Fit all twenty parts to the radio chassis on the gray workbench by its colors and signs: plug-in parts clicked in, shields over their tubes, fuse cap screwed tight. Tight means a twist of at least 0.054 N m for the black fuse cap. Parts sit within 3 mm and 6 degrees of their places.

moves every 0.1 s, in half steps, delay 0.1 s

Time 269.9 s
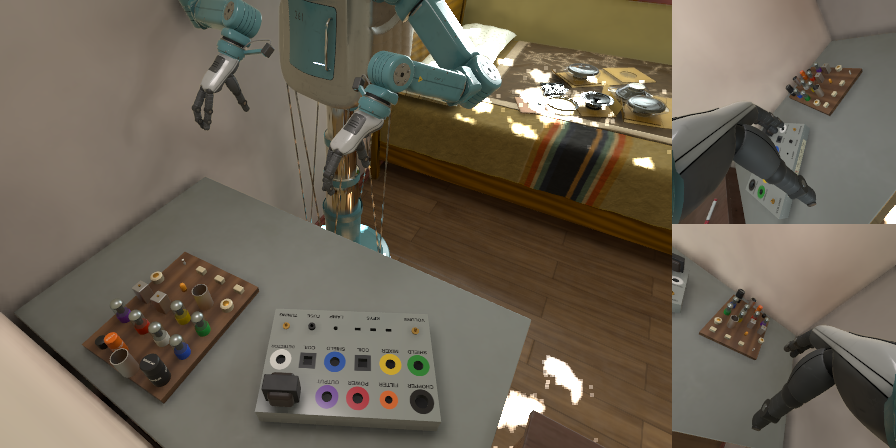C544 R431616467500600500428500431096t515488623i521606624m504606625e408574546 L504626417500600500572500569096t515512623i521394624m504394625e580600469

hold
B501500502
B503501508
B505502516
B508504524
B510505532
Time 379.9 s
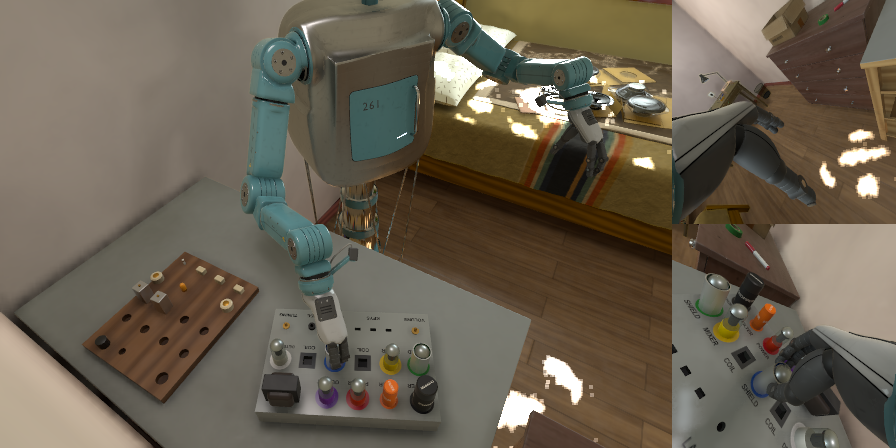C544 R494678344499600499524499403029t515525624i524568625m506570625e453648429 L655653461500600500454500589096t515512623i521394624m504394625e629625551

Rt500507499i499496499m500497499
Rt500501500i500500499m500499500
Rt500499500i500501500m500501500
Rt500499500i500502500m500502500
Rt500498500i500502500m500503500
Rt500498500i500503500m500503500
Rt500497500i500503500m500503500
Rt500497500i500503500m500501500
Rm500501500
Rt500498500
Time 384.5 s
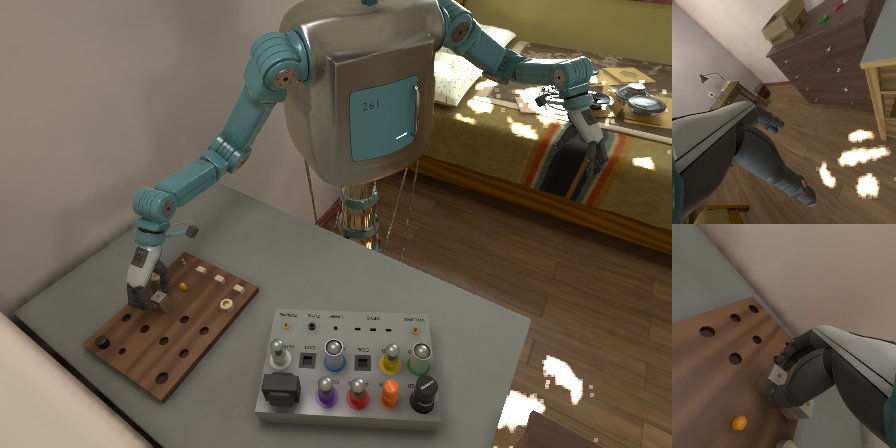C544 R390687385500600501458500409034t515523624i524572625m506573625e425646474 L655653461500600500454500589096t515512623i521394624m504394625e629625551

hold
Rm500501500
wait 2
Rt500505500i500494500m500494500
Rt500511500i500489500m500489500
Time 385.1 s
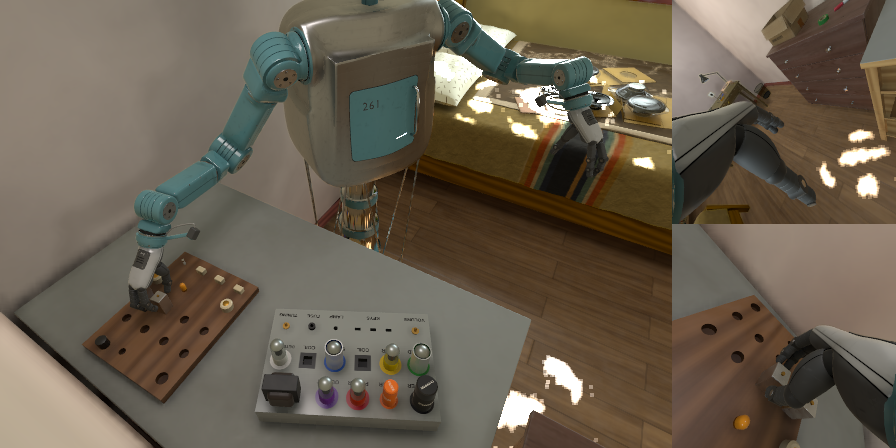C544 R390688385500600500458500409037t515521624i524573625m506573625e426647474 L655653461500600500454500589096t515512623i521394624m504394625e629625551

Rt500504500i500498500m500498500
Rt501516496i499493498m500493497
Rt503528490i498487495m499488494
Rt504535485i498481493m499483492
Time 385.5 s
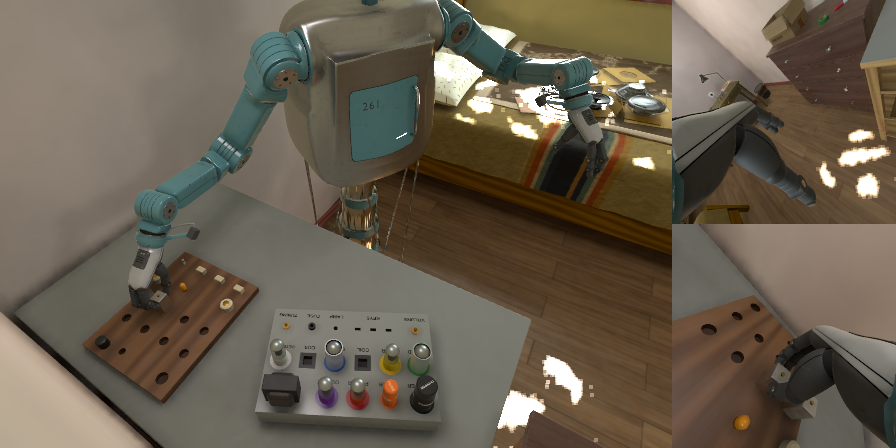C544 R390688385500600500458500409025t515527624i524567625m506567625e426647474 L655653461500600500454500589096t515512623i521394624m504394625e629625551

R500490500i498482494m499483493
R500468500i498481494m499483493
R511446486500498500500
R532432464500496500500
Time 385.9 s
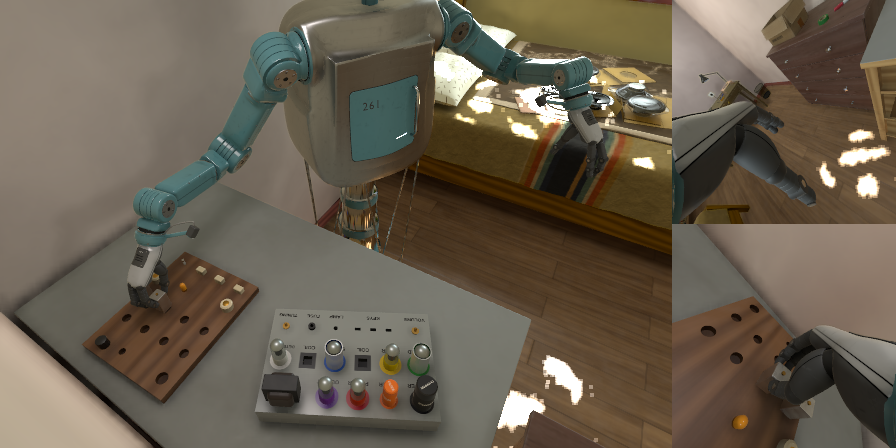C544 R390685385500600500458500409022t516530623i524566625m506566624e425646474 L655653461500600500454500589096t515512623i521394624m504394625e629625551

R556434442500494500500
R575442429500492500500
R588452421500490500500
R595460422500490500500
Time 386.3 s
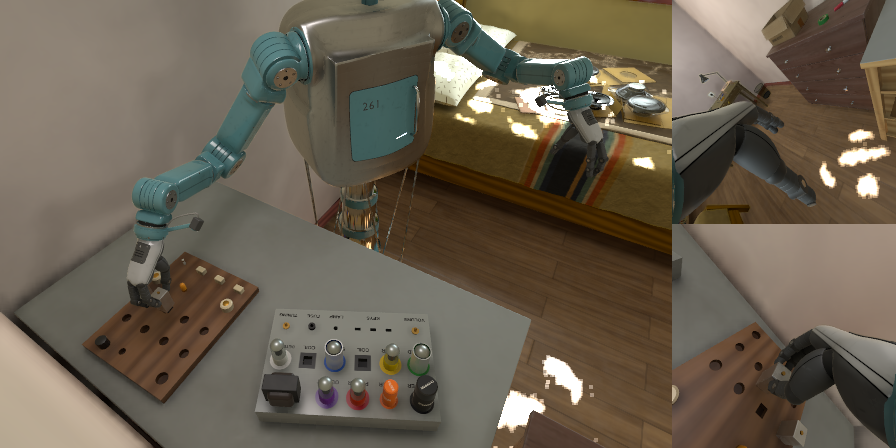C544 R401672375500600500462500407022t516529624i524566625m506566625e422645465 L655654461500600500454500589096t515512623i521394624m504394625e629625551

R600466425500490500500
R603470430500490500500
R607470436498490499500
R612470442498490499500
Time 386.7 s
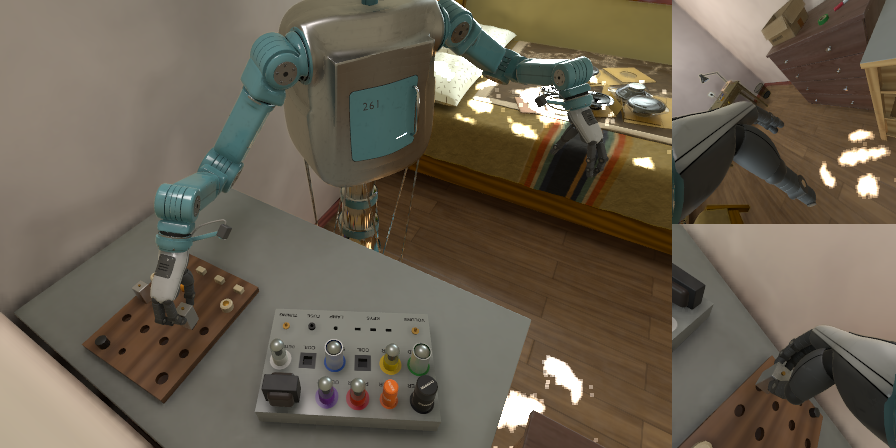C544 R422665359499600501469500405022t516529624i524566625m506566625e425644448 L655653461500600500454500589096t515512623i521394624m504394625e629625551

R616470447501490498500
R618470454501490498500
R620472461498490499500
R623476468498490499500
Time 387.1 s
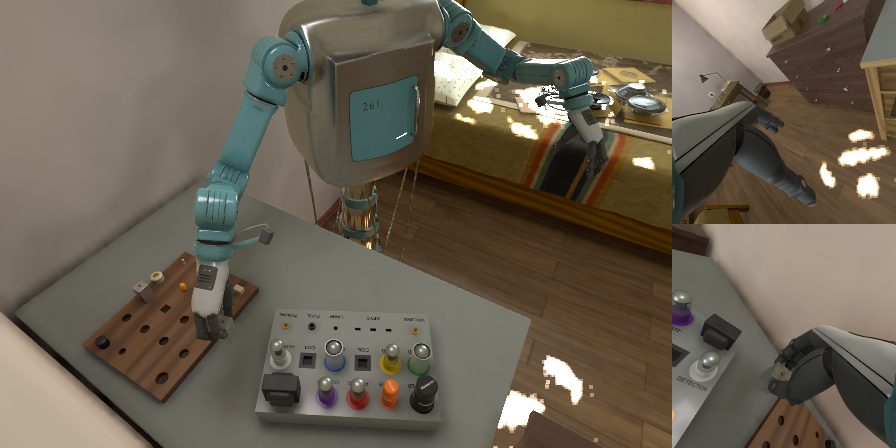C544 R446658348499600501475501403022t516529624i524566625m506566625e433643433 L655653461500600500454500589096t515512623i521394624m504394625e629625551

R625480475498488499500
R627484481498488499500t503532486
R627494489501490498500
R628502494501490498500
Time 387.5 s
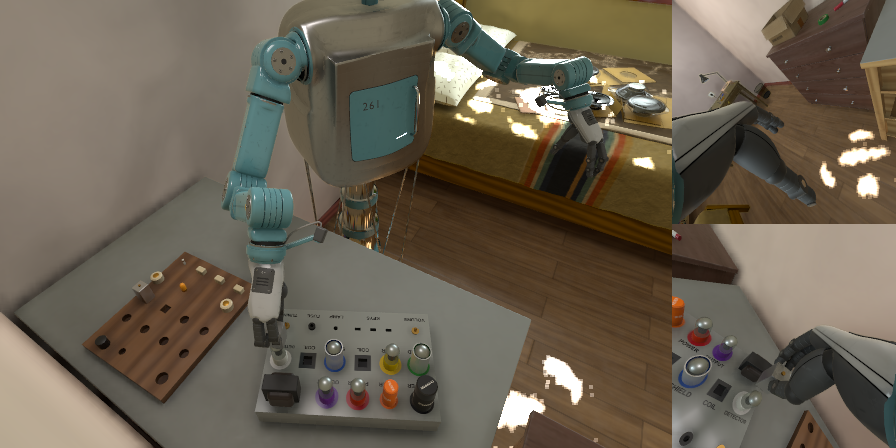C544 R472654342499600500483500401022t516529624i524566625m506566625e446642422 L655653461500600500454500589096t515512623i521394624m504394625e629625551

R624518502500490500500
R621536507498490499500
R601558509498492499500
R571578509
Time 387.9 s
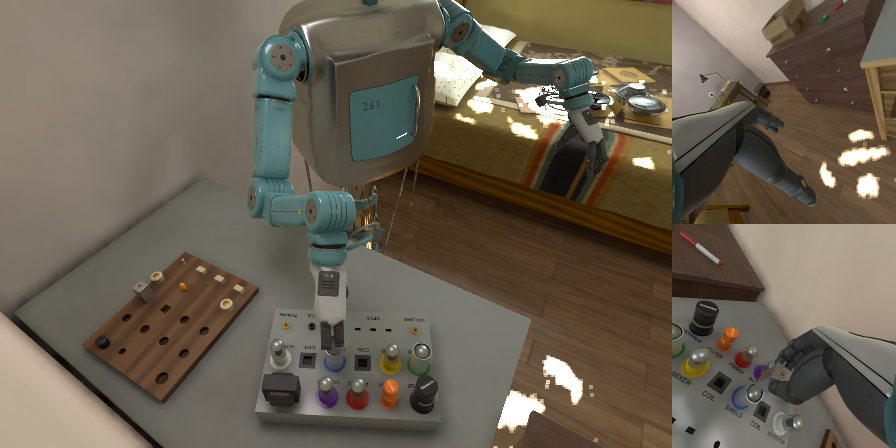C544 R498658342499600501490500400022t515529624i524566625m506566625e461642418 L655654461500600500454500589096t515512623i521394624m504394625e629625551

R541578506500498500500
R516558502
R503534500
R500516500
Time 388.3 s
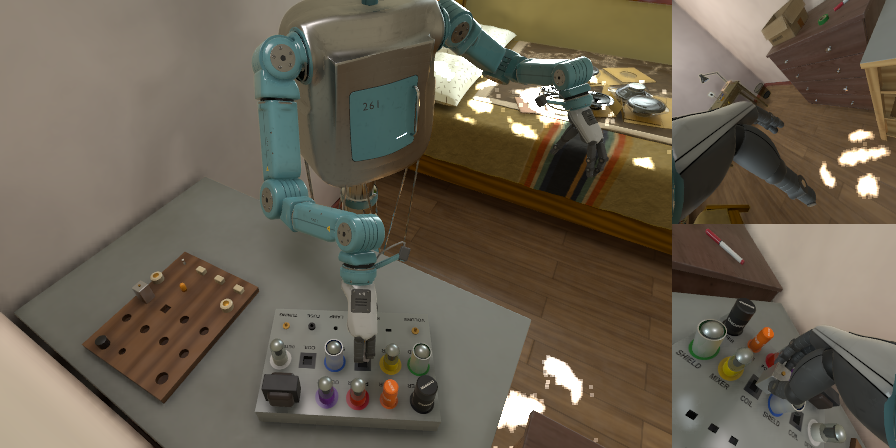C544 R509672343499600500492500400022t515529624i524566625m506566625e467645422 L655653461500600500454500589096t515512623i521394624m504394625e629625551

hold
hold
hold
Rm500484493
hold
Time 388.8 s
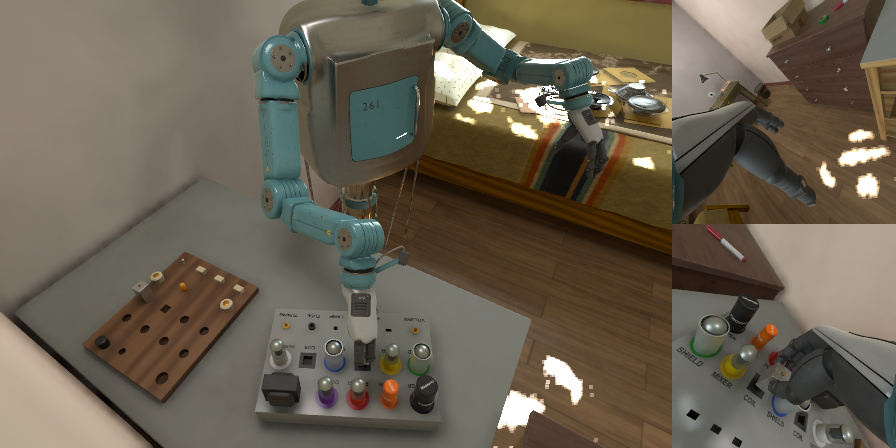C544 R509674343499600500492500400022t515529624i524566625m506566625e467646422 L655654461500600500454500589096t515512623i521394624m504394625e629625551

hold
R500508500500498500500
R502516501
R502522501500498500500
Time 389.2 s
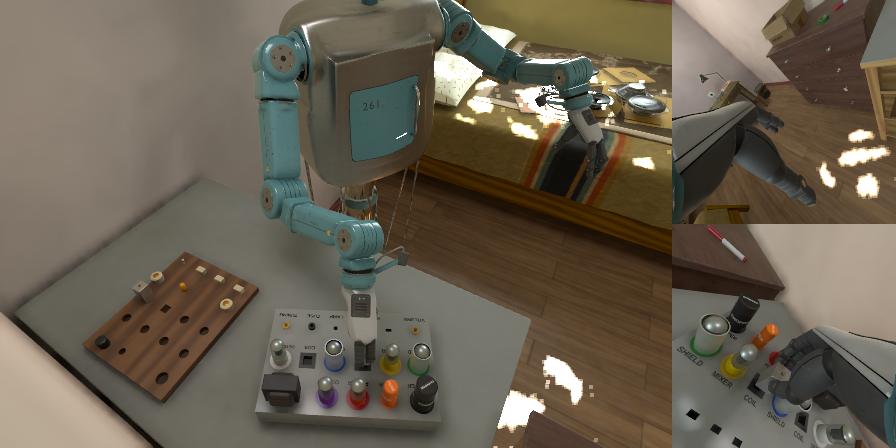C544 R509675343499600500493500400022t515529624i524566625m507566625e467646423 L655654461500600500454500589096t515512623i521394624m504394625e629625551

R500526500
R499528502
R499530504
R498536506
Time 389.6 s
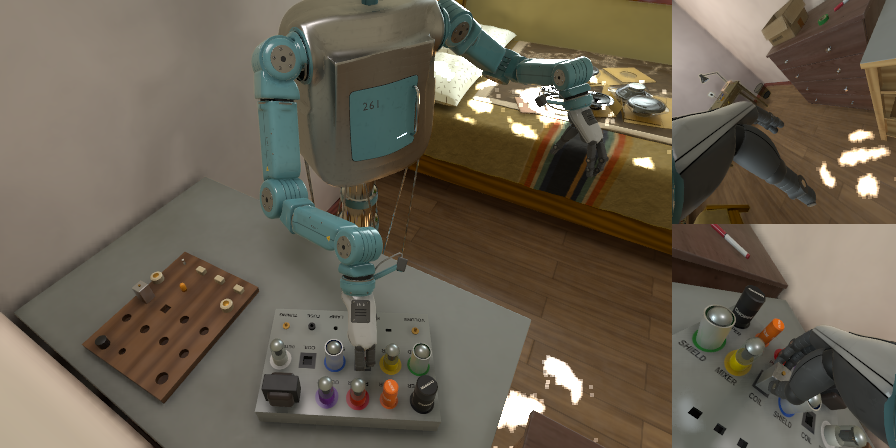C544 R509680343499600499494499400022t515529623i524566625m507566624e466647424 L655653462500600500454500589096t515512623i521394624m504394625e629625551

R497542508
R497542508i497484494
R498540509t504533486i497483494
Rt505534485
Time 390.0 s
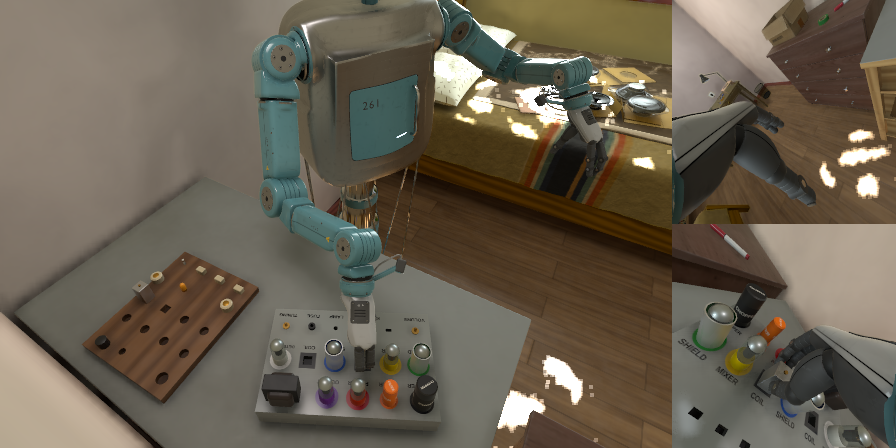C544 R509681343500600498494498400021t514529623i524565625m506566624e466647425 L655654462500600500454500589096t515512623i521394624m504394625e629625551

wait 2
R499518504t502518495i499491498m499491498
R499502502t500499500i500499500m500499500
R499498502i500501500m500501500
R499498502t500499500i500501500
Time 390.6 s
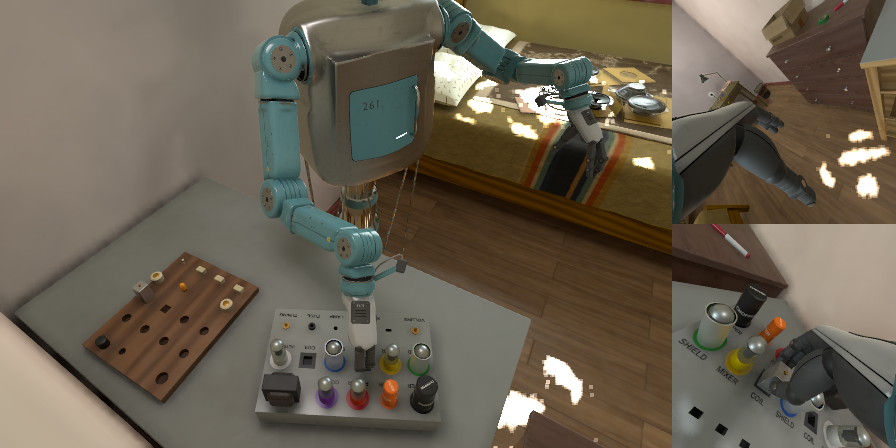C544 R509681343499600499494499400023t514528624i524566625m506567624e466647424 L655654461500600500454500589096t515512623i521394624m504394625e629625551

Rt500499500i500502500m500502500
R500494500t500498500i500502500m500502500
R500474500t500494500i500505500m500505500
R494450498t501494500i500505500m500505500
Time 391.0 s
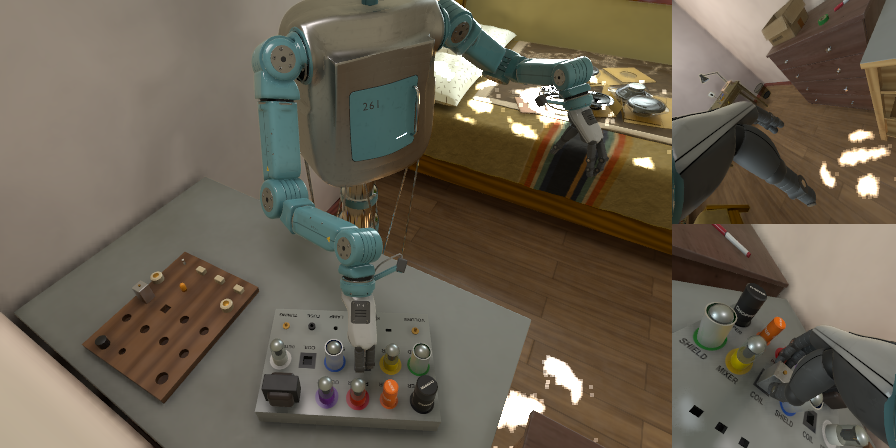C544 R509680343499600500494500400028t514526624i524569625m506570624e467647424 L655653461500600500454500589096t515512623i521394624m504394625e629625551

R468430496500502500500t501496501i500503500m500503501
R435424493500506500500m500500501
R400438492500508500500i500499500
R378458492501510498500
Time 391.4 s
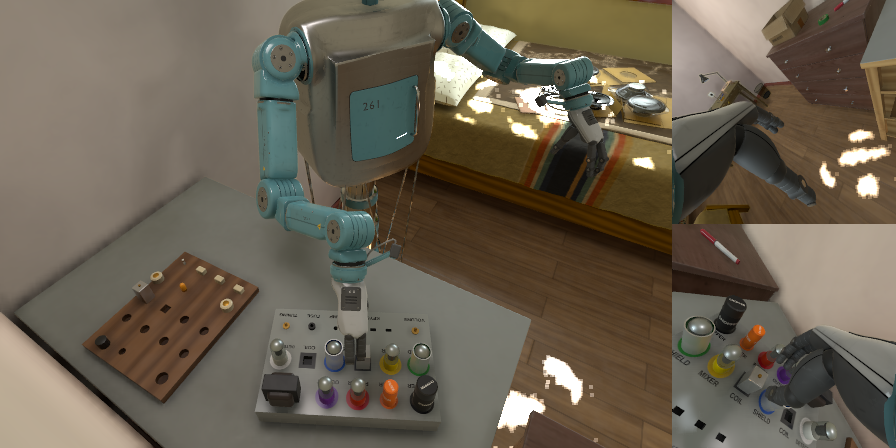C544 R502667342499600500492500400038t515521624i524573625m506574625e463645421 L655653461500600500454500589096t515512623i521394624m504394625e629625551

R367474496501512498500
R362484503500512500500
R363494511499512502500e417494530
R364498517502512501500
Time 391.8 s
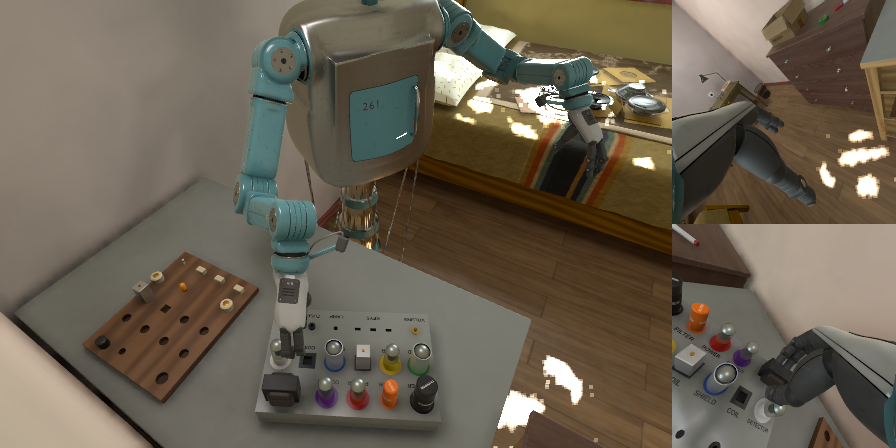C544 R475660342500600500484500401037t515521625i524573625m506573625e448644424 L655653461500600500454500589096t515512623i521394624m504394625e629625551

R365502522502514501500
R367502529500514500500
R370504539500512500500
R369504546500512500500
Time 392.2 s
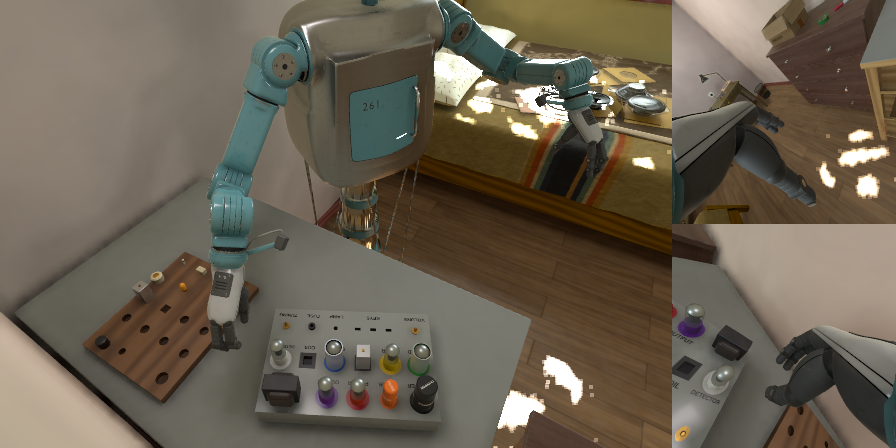C544 R447660346501600500475500403037t515521625i524573625m506573625e432643433 L655653461500600500454500589096t515512623i521394624m504394625e629626551

R373504554500514500500
R375504561502514501500
R381506567500514503500
R384508573500512503500
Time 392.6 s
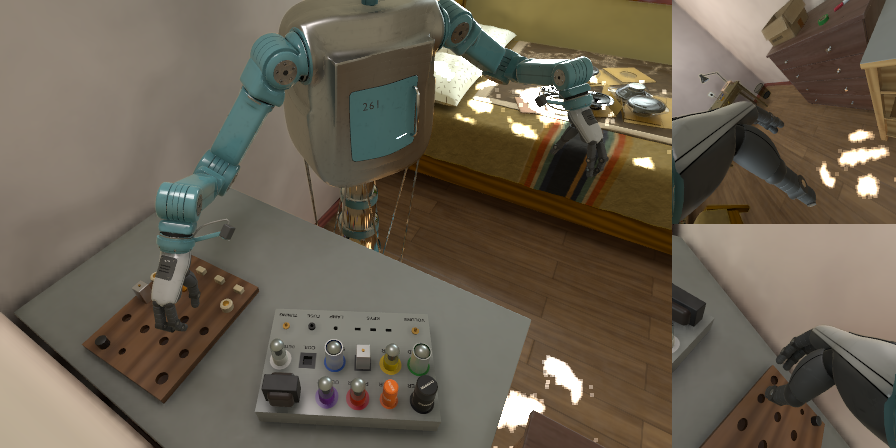C544 R420661357501600500466500406037t515521625i524573625m506573625e422642446 L655653461500600500454500589096t515512623i521394624m504394625e629625551

R389510579500512500500
R393516584500514500500
R398526588502512501500
R404536590502512501500
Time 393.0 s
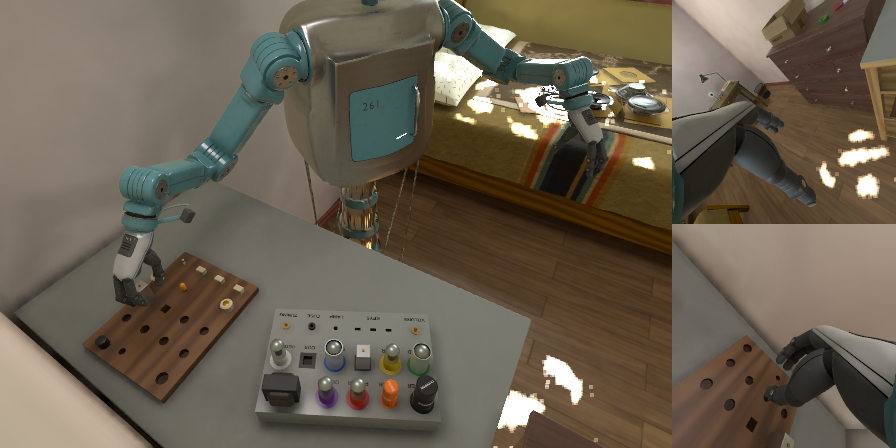C544 R396663374501600499457500410037t515521625i524573625m506573625e419642462 L655653461500600500454500589096t515512623i521394624m504394625e629625551

R417552582502510501500
R434566570502508501500
R463562542
R487546517500502500500
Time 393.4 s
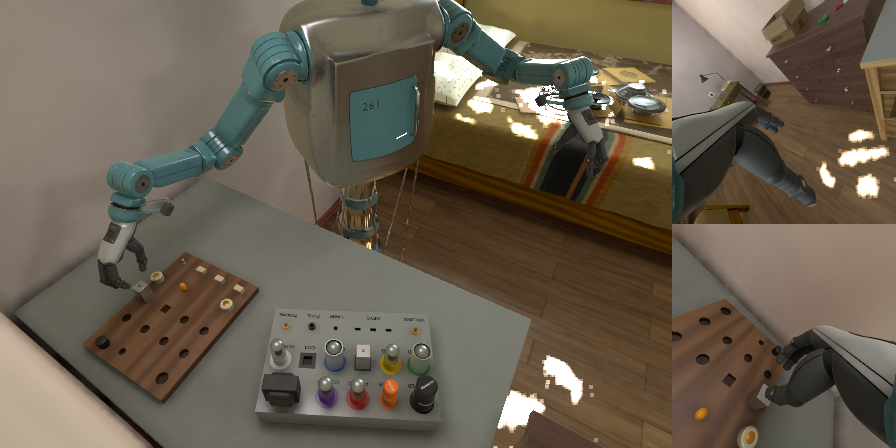C544 R378673391501600500451501413037t515521625i524573625m506573625e420643474 L655653461500600500454500589096t515512623i521394624m504394625e629625551

R499526502
R500512500
hold
hold
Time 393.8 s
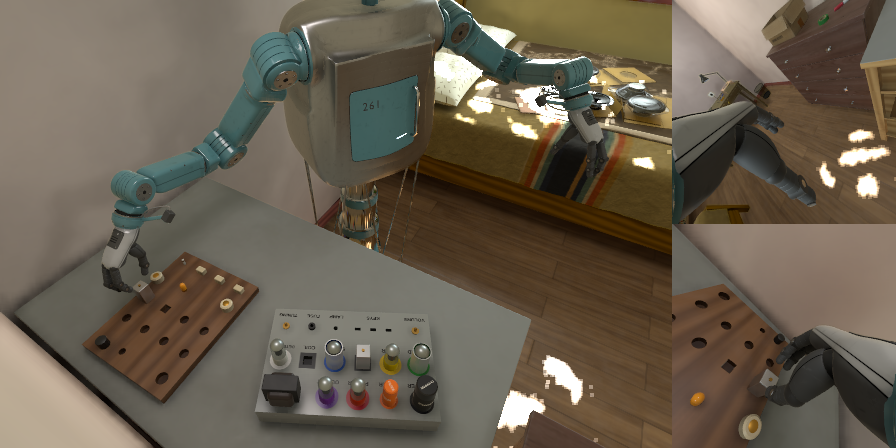C544 R376680393501600500451501413037t515521625i524573625m506573625e422644476 L655653461500600500454500589096t515512623i521394624m504394625e629625551

hold
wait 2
R501522498499502502500
R501540498500502503500
R502542501502502501500
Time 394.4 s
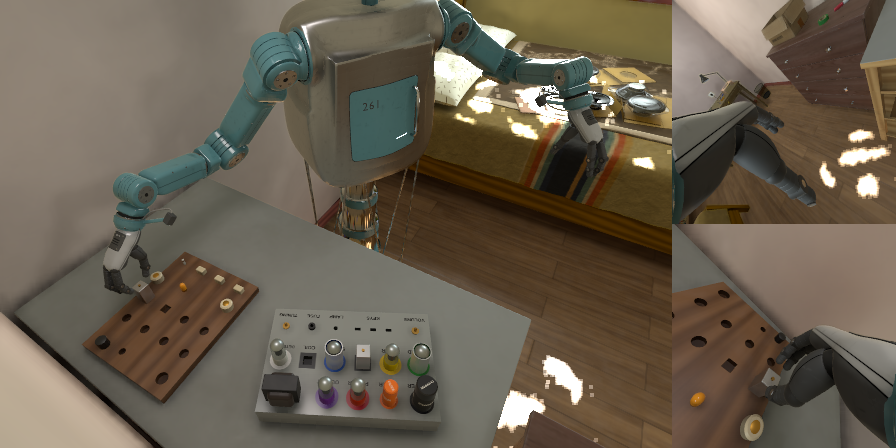C544 R377684393500600500450500414037t515521625i524573625m506573625e424645476 L655653461500600500454500589096t515512623i521394624m504394625e629625551

R500528500
R500514500
hold
hold
